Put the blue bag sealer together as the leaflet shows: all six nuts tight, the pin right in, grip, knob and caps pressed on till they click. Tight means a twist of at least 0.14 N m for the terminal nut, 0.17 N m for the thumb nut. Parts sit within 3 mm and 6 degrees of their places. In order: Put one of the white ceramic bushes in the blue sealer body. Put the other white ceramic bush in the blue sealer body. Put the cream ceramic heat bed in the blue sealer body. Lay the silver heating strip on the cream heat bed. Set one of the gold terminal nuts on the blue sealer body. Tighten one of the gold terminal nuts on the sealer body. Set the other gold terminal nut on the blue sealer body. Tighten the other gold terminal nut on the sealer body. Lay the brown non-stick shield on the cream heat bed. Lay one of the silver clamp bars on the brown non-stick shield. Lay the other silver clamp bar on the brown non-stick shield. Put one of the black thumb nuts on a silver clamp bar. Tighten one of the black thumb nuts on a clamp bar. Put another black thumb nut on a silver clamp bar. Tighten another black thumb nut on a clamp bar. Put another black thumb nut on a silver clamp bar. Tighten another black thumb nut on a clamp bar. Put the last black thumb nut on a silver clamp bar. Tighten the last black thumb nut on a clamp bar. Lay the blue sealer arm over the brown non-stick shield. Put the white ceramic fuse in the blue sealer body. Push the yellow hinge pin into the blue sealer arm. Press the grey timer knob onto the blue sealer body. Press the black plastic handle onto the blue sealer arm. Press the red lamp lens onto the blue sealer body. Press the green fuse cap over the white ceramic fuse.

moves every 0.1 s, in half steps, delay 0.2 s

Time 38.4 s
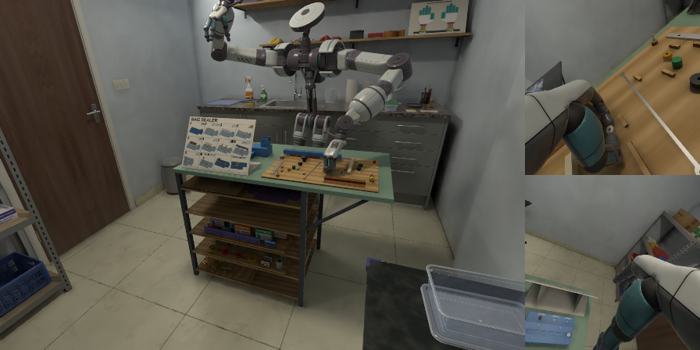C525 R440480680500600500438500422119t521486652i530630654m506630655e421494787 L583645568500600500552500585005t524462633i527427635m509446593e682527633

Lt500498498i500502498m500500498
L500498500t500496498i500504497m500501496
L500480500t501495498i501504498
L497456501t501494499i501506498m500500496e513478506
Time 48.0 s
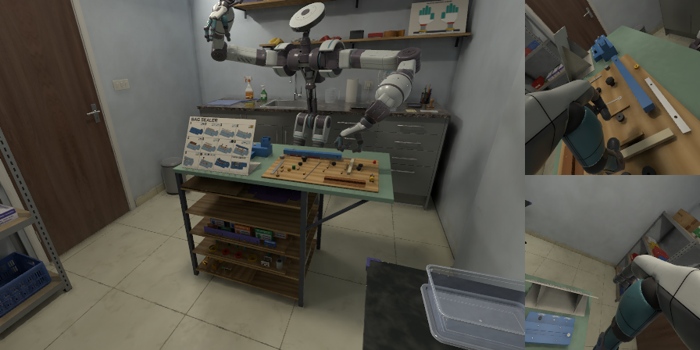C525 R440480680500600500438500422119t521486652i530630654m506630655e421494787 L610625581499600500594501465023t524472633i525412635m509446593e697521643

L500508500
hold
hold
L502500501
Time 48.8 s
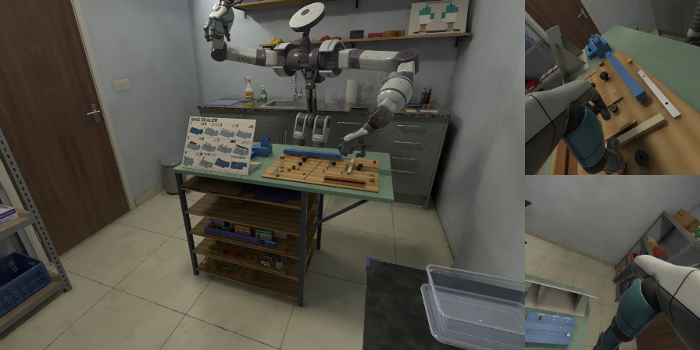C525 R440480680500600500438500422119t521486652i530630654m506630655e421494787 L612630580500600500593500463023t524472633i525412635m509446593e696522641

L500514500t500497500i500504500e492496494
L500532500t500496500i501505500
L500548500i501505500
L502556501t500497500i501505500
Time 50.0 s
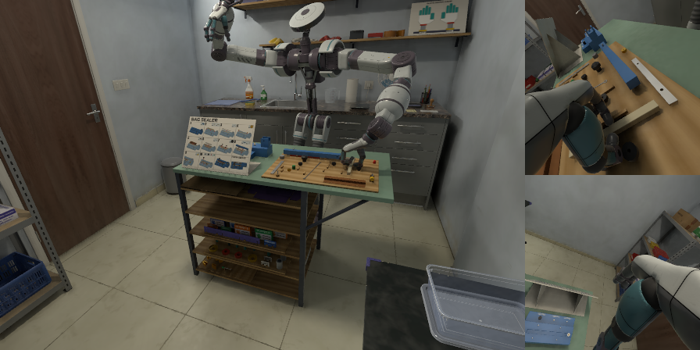C525 R440480680500600500438500422119t521486652i530630654m506630655e421494787 L613643580500600500593500463006t524463634i527426635m509446593e690525638

Lt500496500
Lt500500499i500501500
Lt500498498i500504498m500500498
Lm500500496
Lt501497499i501504499
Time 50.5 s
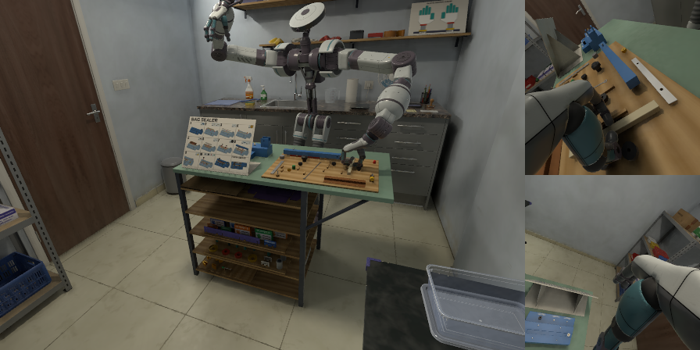C525 R440480680500600500438500422119t521486652i530630654m506630655e421494787 L613643580500600500593500463003t524459633i527427636m509446593e690525638

Lt500497499m500500496
hold
Lt500496498i500505498m500500497
Lt500495498m500500497
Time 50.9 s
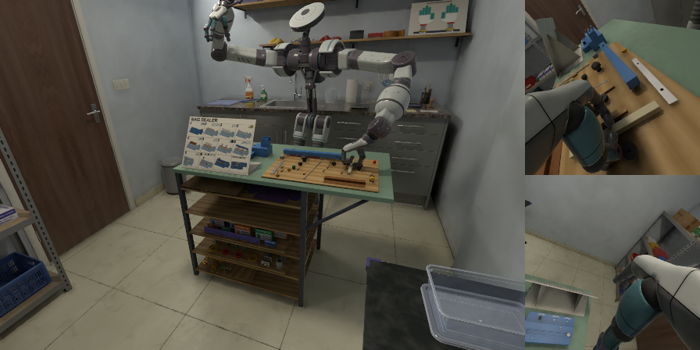C525 R440480680500600500438500422119t521486652i530630654m506630655e421494787 L612643580500600500593500463002t524459633i527428635m509446588e690525638

L500498500t501494498i501506497m500500497
L500480500
L498456499t501493498i501507497m500499497
L492428503500498500500
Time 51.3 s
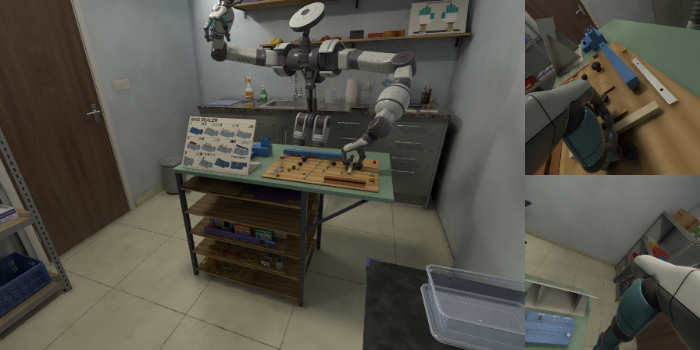C525 R440480680500600500438500422119t521486652i530630654m506630655e421494787 L613643580500600500593500463002t524459633i527428636m509446584e690525638

L482410509500496500500t501491496i502508496m500499497
L463406520500490500500
L444416528500484500500t501490496i502509496m500500498
L425438539500478500500e516482512
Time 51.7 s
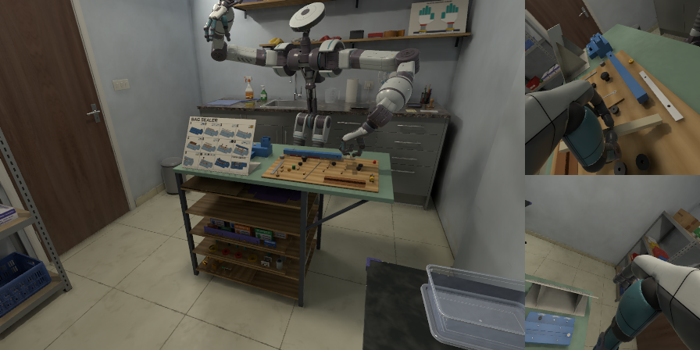C525 R440480680500600500438500422119t521486652i530630654m506630655e421494787 L610627581500600499594500465002t524459634i527429636m509444581e696521642

L411458545502474501500
L403474548502472501500
L401486552500470500500
L402490554499470502500
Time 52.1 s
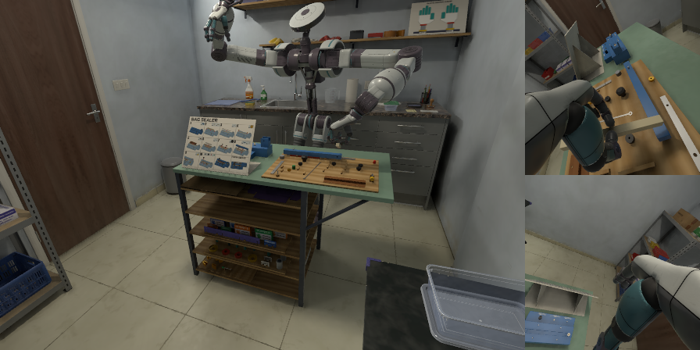C525 R440480680500600500438500422119t521486652i530630654m506630655e421494787 L594615590501600500598499481002t524459634i528429636m509444580e700518644

L402490554498472504500e471490477
L403490553499472502500e463486471
L401490552499472502500
L403494553499472502500
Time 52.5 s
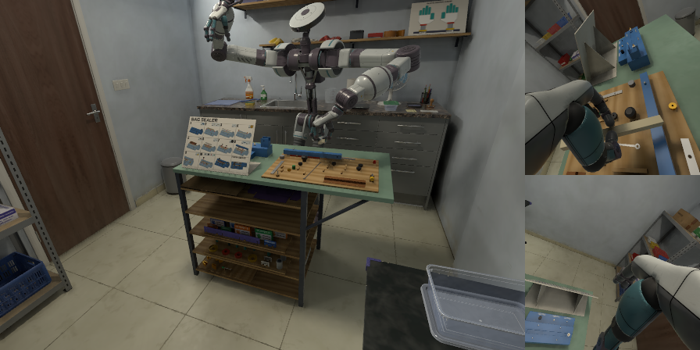C525 R440480680500600500438500422119t521486652i530630654m506630655e421494787 L573613601501600500600499503002t524459634i528429636m509444580e695517641

L404494551499472502500e448512465
L404492551499470502500
L403492553499470502500
L400492553497470501500
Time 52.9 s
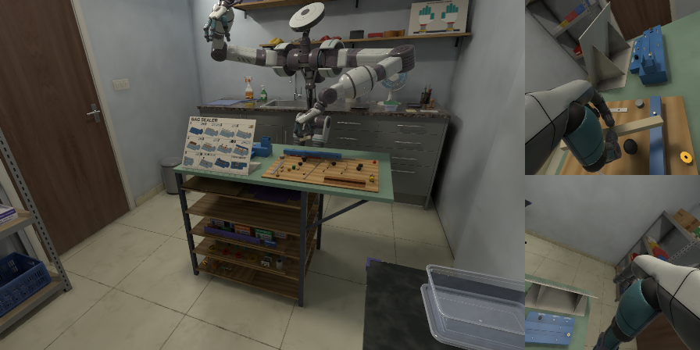C525 R440480680500600500438500422119t521486652i530630654m506630655e421494787 L552611612501600501597499524002t524459634i528429636m509444580e685516633

L400492553497470501500e406516456
L398492553499470502500e396516458
L398492553499472502500e387520462
L401490552497472501500e380522468
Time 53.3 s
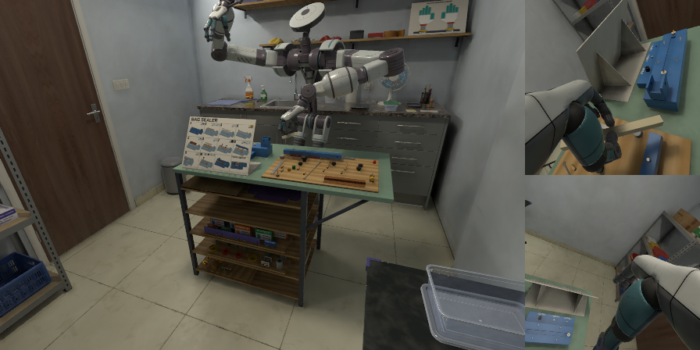C525 R440480680500600500438500422119t521486652i530630654m506630655e421494787 L532609623500600500589500545002t524459634i528429636m509444580e667520624

L402492554498470499500e371522472
L402494554498470499500e364522478
L400492553498470499500e359520487
L400494553498470499500e358520495
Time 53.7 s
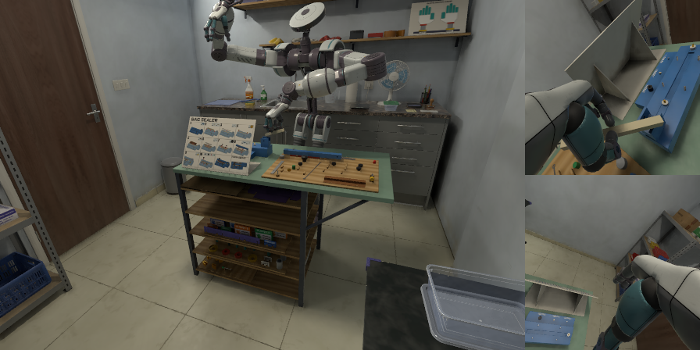C525 R440480680500600500438500422119t521486652i530630654m506630655e421494787 L511607634500600500578500563002t524459634i528429637m509444580e642524617

L398492553500472500500e355518505
L402494554500472500500e355518514
L402494554498470499500e357518523
L403500553498470499500e359520533
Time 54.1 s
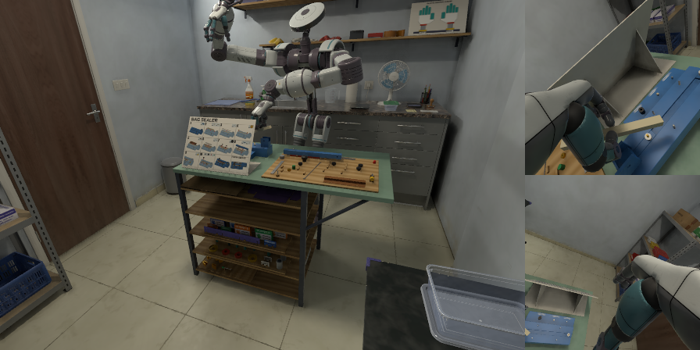C525 R440480680500600500438500422119t521486652i530630654m506630655e421494787 L490605645500600501562499578002t524459634i528429637m509444580e612528616

L403514553498472499500e364526540
L414542547498476499500e380540546
L427564540498478499500e403550548
L454582526498486499500e435554542
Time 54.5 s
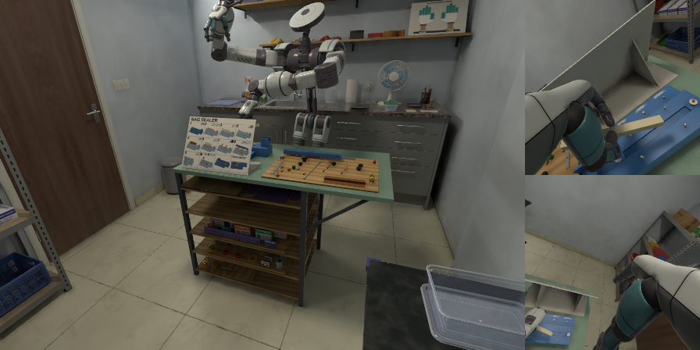C525 R440480680500600500438500422119t521486652i530630654m506630655e421494787 L469607657500600501544499590002t524459634i528429637m509444580e583532623

L475588514499492502500e463552531
L493576505e485542517
L499554502
L501526498t502491495m500500499
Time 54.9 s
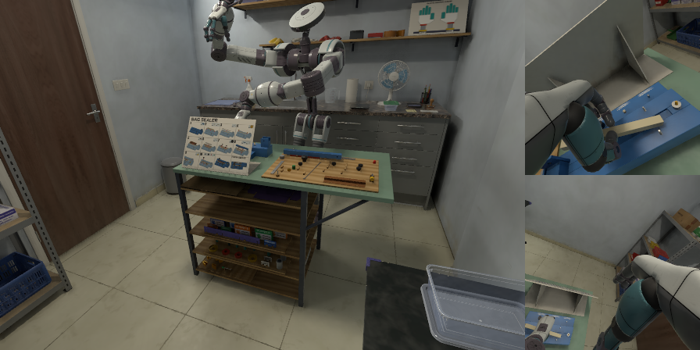C525 R440480680500600500438500422119t521486652i530630654m506630655e421494787 L460624662501600500535499594002t524459634i528429637m509444580e568543631

L502512501
hold
hold
hold
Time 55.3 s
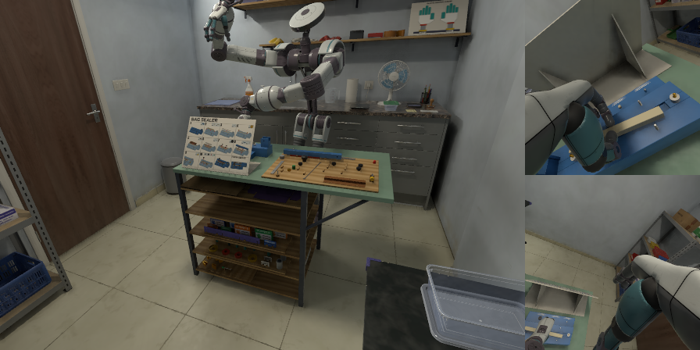C525 R440480680500600500438500422119t521486652i530630654m506630655e421494787 L460629661500600500535500594002t524459634i528429636m509444579e567547633

hold
L500500500501498503500
L500502500504494506500
L501502498505492512500
L501502498505490512500
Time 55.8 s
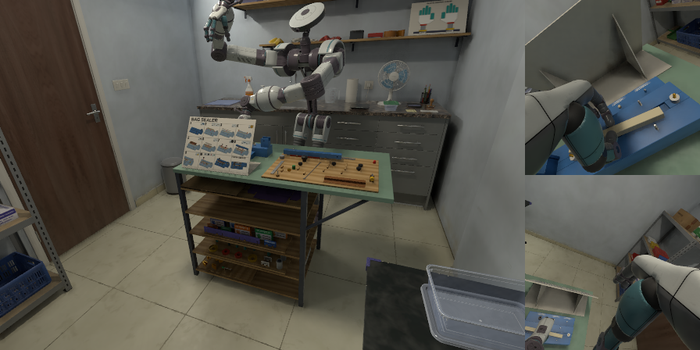C525 R440480680500600500438500422119t521486652i530630654m506630655e421494787 L460629662498600501535500594002t524459634i528429636m509445579e568547633

L503506499505492509500
L500508500502496505500
L500500500500500500500
hold
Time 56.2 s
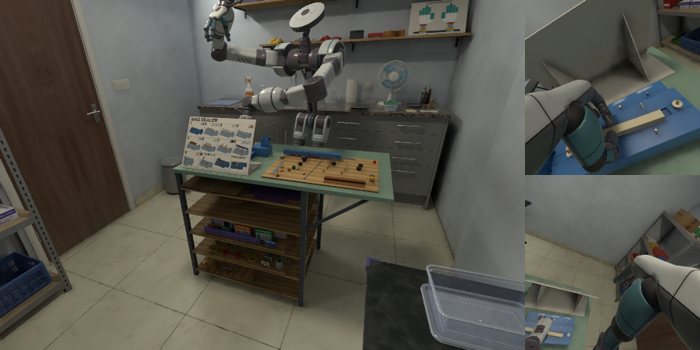C525 R440480680500600500438500422119t521486652i530630654m506630655e421494787 L460629662491600504529499596002t524459633i528429637m509445579e571550632

L498498499500500500500
Lt503491497
hold
hold
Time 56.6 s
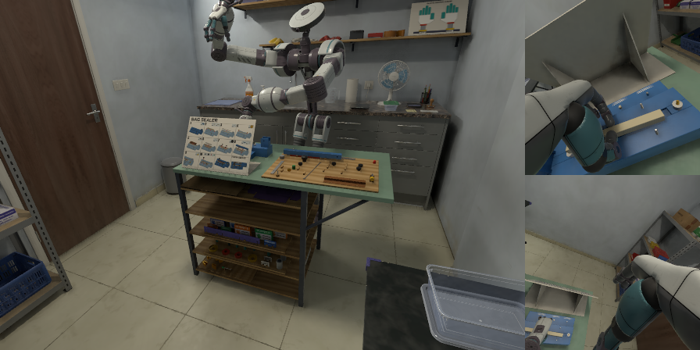C525 R440480680500600500438500422119t521486652i530630654m506630655e421494787 L459629661491600504529499596002t524459633i528429637m509445579e571550632

L500500500
L500502500501498503500
hold
L500504500
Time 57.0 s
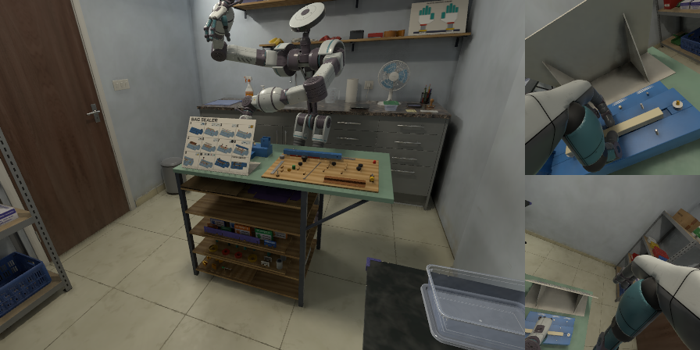C525 R440480680500600500438500422119t521486652i530630654m506630655e421494787 L459629662491600504529499596002t525459634i528429636m509445579e571550632

L500506500
L502508501
L500500500
hold
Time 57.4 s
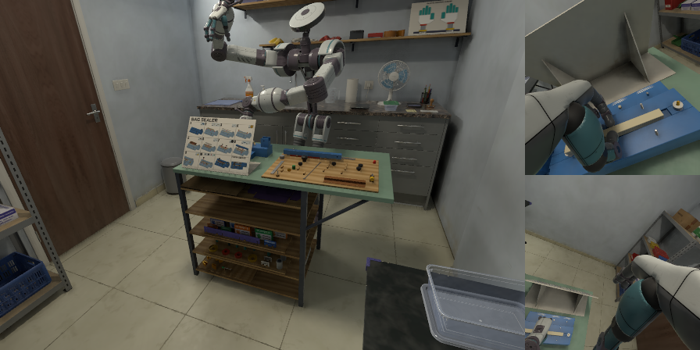C525 R440480680500600500438500422119t521486652i530630654m506630655e421494787 L459630661490599504529499596002t525459634i528429636m509445579e572551632

L500500500
hold
hold
hold
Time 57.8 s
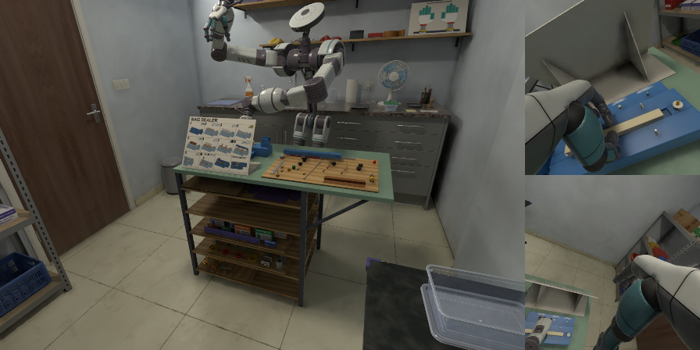C525 R440480680500600500438500422119t521486652i530630654m506630655e421494787 L459630662490599504529499596002t525459634i528429636m509445579e572551632

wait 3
R500500500 L501500498
L503502499
L502502501
L501500503
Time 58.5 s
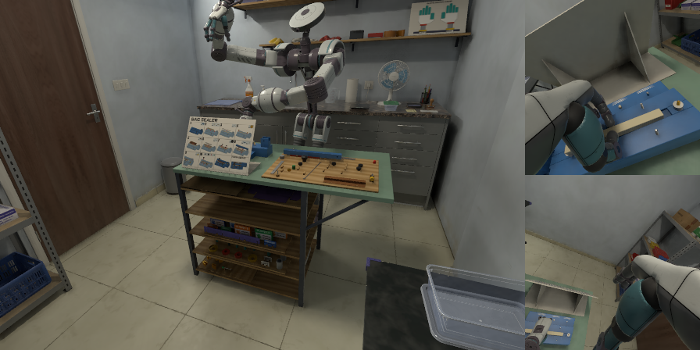C525 R440480680500600500438500422119t521486652i530630654m506630655e421494787 L460630661490599504529499596002t525459634i528429636m509445579e572551632

hold
L499502502
L497500501
hold
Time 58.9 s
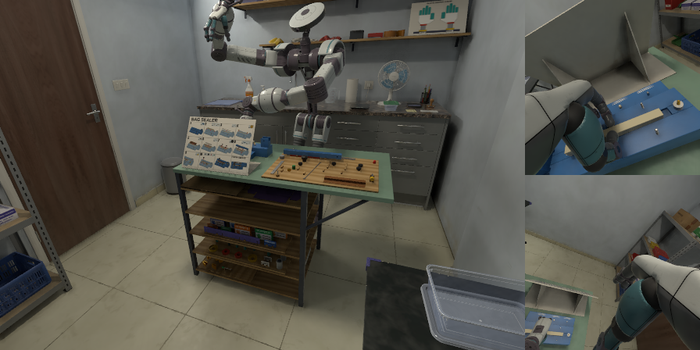C525 R440480680500600500438500422119t521486652i530630654m506630655e421494787 L460630662490599504528499596002t525459634i528429636m509445579e572551632

L496500498
L499500497
hold
L503502499
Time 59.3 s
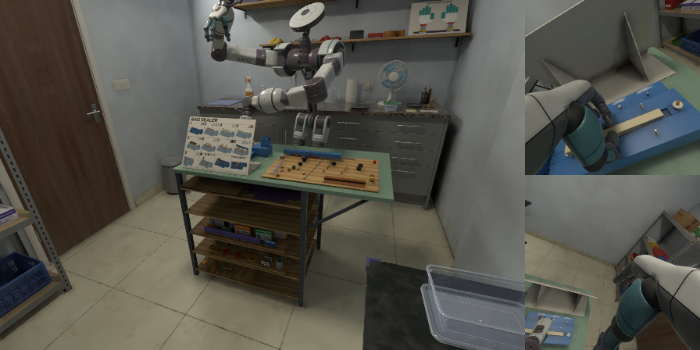C525 R440480680500600500438500422119t521486652i530630654m506630655e421494787 L459630661490599504529499596002t525459634i528429636m509445579e572551632

L503502499
hold
L502500501
L501500503
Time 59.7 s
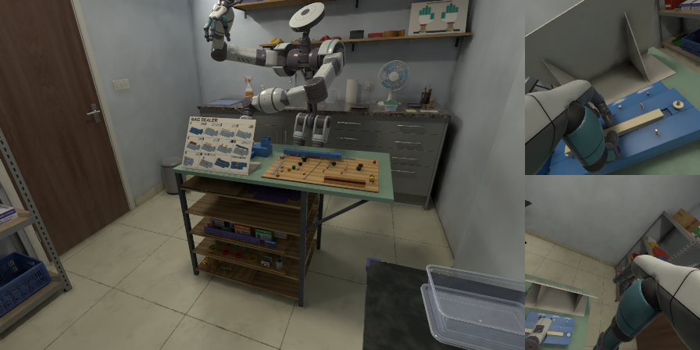C525 R440480680500600500438500422119t521486652i530630654m506630655e421494787 L460630661490599504529499596002t525459634i528429636m509445579e572551632

L498502504
L499500502
L500500500
hold
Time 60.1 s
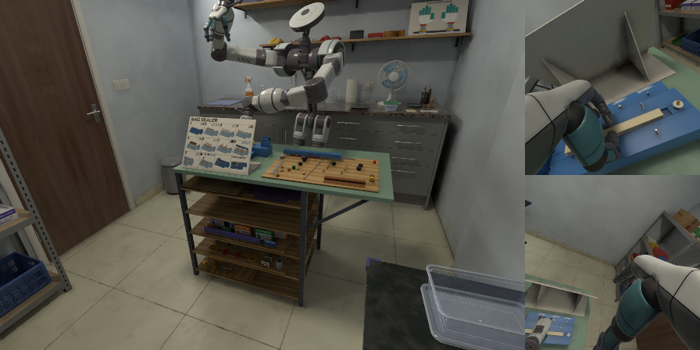C525 R440480680500600500438500422119t521486652i530630654m506630655e421494787 L460630662490599504528499596002t525459634i528429636m509445579e572551632

hold
hold
L498502499
hold
L498504499
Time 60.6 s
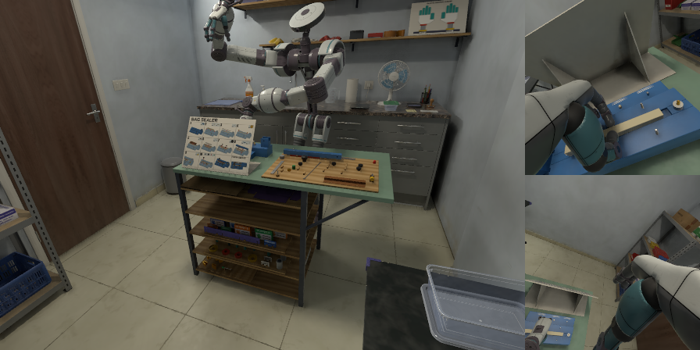C525 R440480680500600500438500422119t521486652i530630654m506630655e421494787 L460630662490599504529499596002t525459634i528429636m509445579e572551632

L498508499
L500500500
hold
L498500499
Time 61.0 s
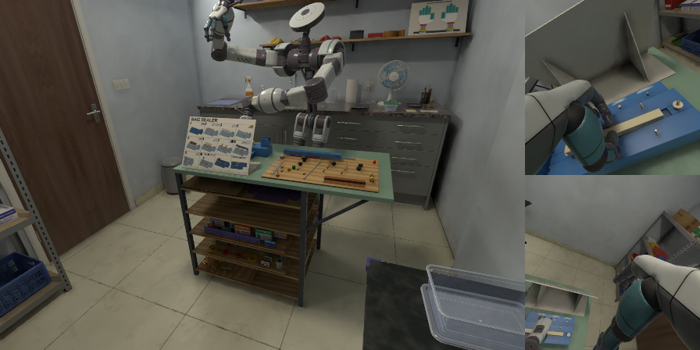C525 R440480680500600500438500422119t521486652i530630654m506630655e421494787 L459630661490599504529499596002t525459634i528429636m509445579e572552632

hold
hold
hold
hold
